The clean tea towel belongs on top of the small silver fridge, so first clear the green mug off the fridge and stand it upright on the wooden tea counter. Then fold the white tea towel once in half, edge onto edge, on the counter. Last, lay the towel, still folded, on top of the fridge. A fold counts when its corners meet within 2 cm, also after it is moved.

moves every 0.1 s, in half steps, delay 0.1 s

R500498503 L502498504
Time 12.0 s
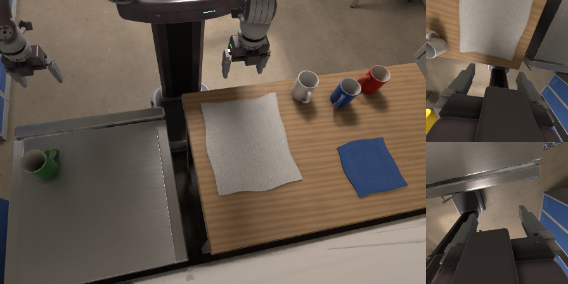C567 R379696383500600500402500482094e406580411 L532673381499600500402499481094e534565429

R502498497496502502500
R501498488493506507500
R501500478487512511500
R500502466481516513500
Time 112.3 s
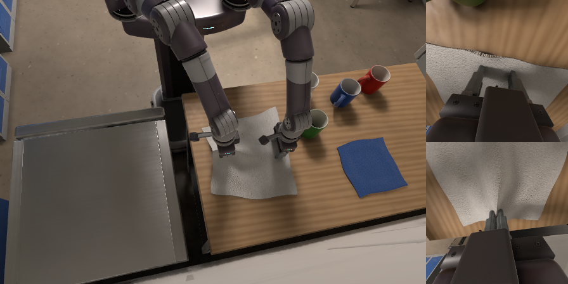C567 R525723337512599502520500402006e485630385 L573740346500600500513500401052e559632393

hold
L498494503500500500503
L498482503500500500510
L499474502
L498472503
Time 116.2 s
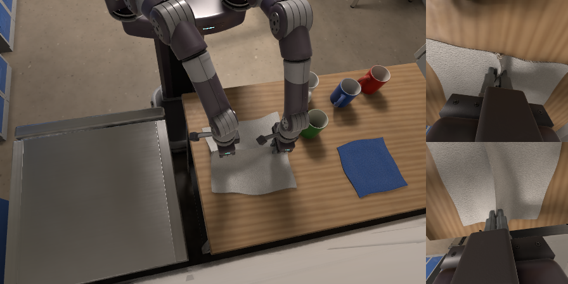C567 R525723337512599502520500402006e485630385 L571740346500600500512500401015e558632393

L498506506500500500495
L498506506
hold
hold
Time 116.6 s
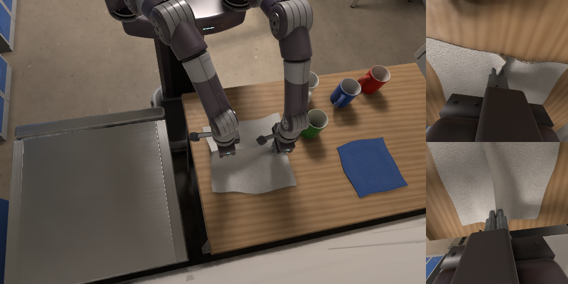C567 R525723337512599502520500402006e485630385 L571740346500600500512500401002e558632393

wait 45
L498502506
R494496501 L497486505
R492494501 L495466504500498500500
R492492501 L496448502500498500500
R492490501 L498440503
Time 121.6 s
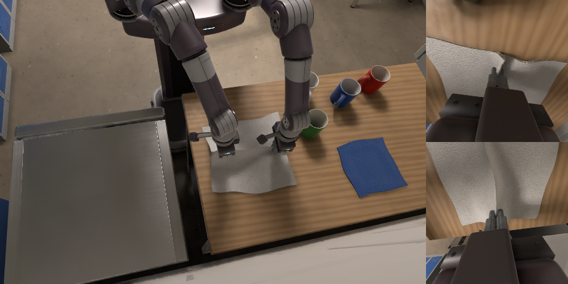C567 R524723337512599502520500402006e484629385 L571737346500600500512500401002e557629393

R490484500 L498436503
R492474501496500502500 L497432500497500500500
R494454501490500503500 L497428500493500500500
R494436501488500504500 L496424502490500500500
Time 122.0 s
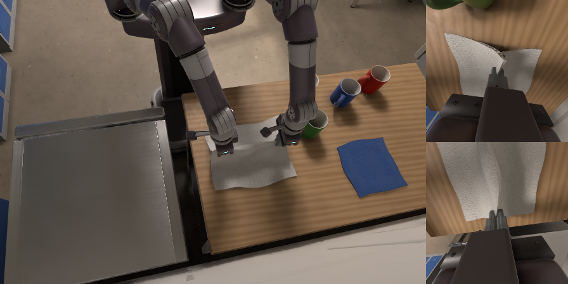C567 R523719336512599501520499402006e483626386 L571724346500600499513499401002e556619397

R496426502487502505500 L496420502486500500500
R496422502484502506500 L497420500483502500500
R496424499481502506500 L496422499483502500500
R496428499481502506500 L496424499482502502500
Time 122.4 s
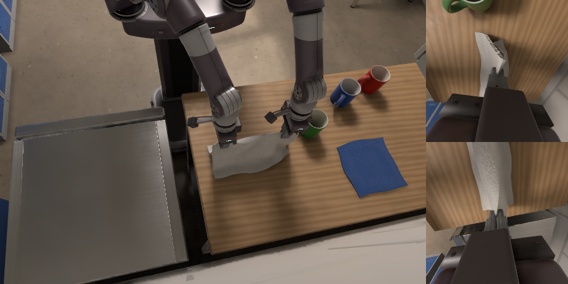C567 R522704336509599490519489403006e482613392 L571707346500599488512488401002e554605405

R497442500484502506500 L496440499484502501500
R497460500488502504500 L497460500490500500500
R497480500 L498480499
hold
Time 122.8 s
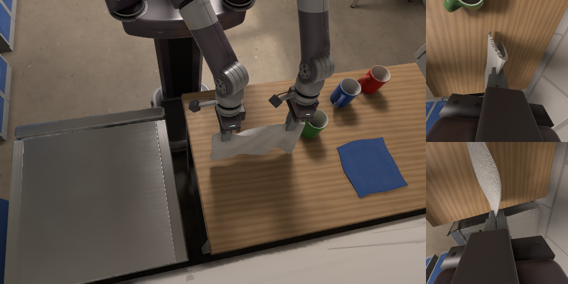C567 R522691336505597477518477404006e481604398 L570693345500597476511477403002e553596413

hold
hold
hold
L498496503
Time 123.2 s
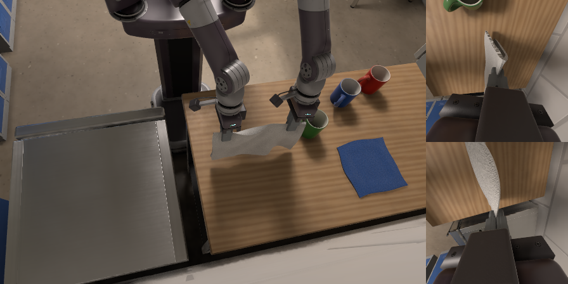C567 R522691336505597478518477404006e481604398 L570694345500597477512477403002e553596413

L498496503
L498496503
hold
R499498502
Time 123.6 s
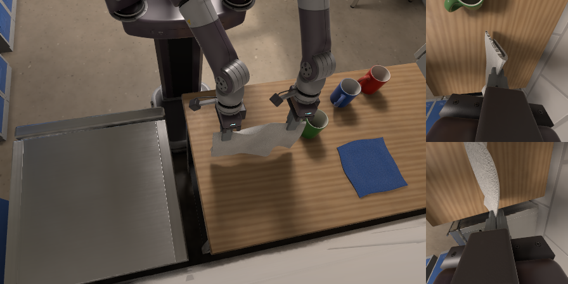C567 R522691336505597478518477404006e481604398 L570693345500597477512477403002e553596413

hold
hold
hold
hold
